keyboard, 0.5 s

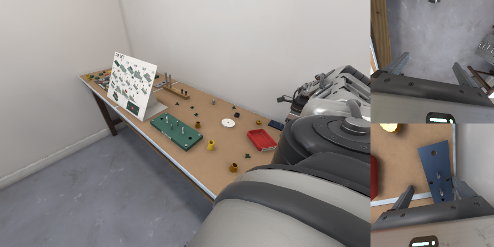R 505 471 512, 0 100 0, 68 0 74, 96. L -424 123 66, 0 100 0, -70 0 -72, 110. Base. Head -46 40. Camera 1267, 0 64 76, 100 0 0

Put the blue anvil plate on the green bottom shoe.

R> x82
